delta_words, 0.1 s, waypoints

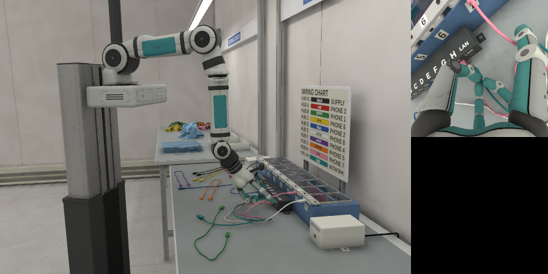R 200 460 1319, 59 80 7, -80 60 -9, 10, tips 0 -10 130, 93 -30 143, 9 11 131, -9 11 131, -93 -30 143. Base. Camera 1366, 0 16 99, 100 3 0

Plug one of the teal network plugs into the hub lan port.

R right 2 down 17 ccw 1 close 2t500500500i501500500m499500499r502500499l500500500 B500501500
